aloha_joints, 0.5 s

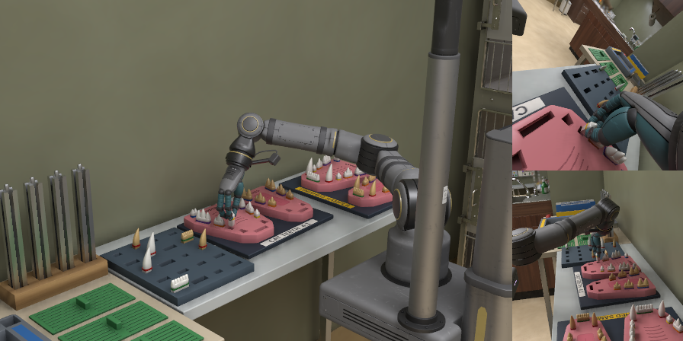R joints 40 87 98 78 -55 82 -64, 505 128 873, 0 0 -100, -22 97 0, 7, tips 13 28 105, 18 48 105, 3 47 105. Torso joints 474. Base. Camera -744 1271 1605, 67 -66 -34, -70 -71 0
[0.693, 1.518, 1.709, 1.369, -0.964, 1.426, -1.114, 0.08, 0.013, 0.028, 0.105, 0.018, 0.048, 0.105, 0.003, 0.047, 0.105, 0.474, 0.000, 0.000, 0.000]

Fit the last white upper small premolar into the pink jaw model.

[0.720, 1.520, 1.685, 1.406, -0.968, 1.366, -1.022, 0.00, 0.014, 0.034, 0.103, 0.018, 0.044, 0.103, 0.004, 0.045, 0.105, 0.474, 0.000, 0.000, 0.000]
